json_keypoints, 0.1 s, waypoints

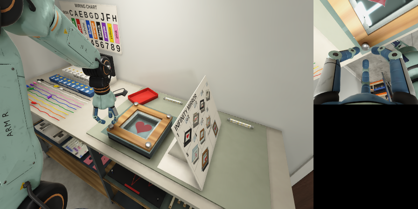R 358 -78 977, -1 0 -100, -100 6 1, 33, tips 0 -25 147, 21 12 146, -21 12 146. Base. Camera -147 -245 1445, 79 -8 -61, -7 -100 3
{"arm": {"points": [359.0, -77.1, 1096.9, 384.4, -79.1, 976.6, 331.0, -76.0, 977.2], "thumb": [0.0, -25.2, 146.7], "index": [21.2, 12.2, 146.2], "middle": [-21.2, 12.3, 146.2]}, "base": [0.0, 0.0, 0.000]}

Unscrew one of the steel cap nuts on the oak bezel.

{"arm": {"points": [359.7, -75.8, 1090.9, 385.1, -77.9, 970.6, 331.8, -74.9, 971.2], "thumb": [0.0, -24.2, 146.8], "index": [22.1, 12.6, 147.2], "middle": [-22.0, 12.7, 147.2]}, "base": [0.3, 0.5, 0.001]}
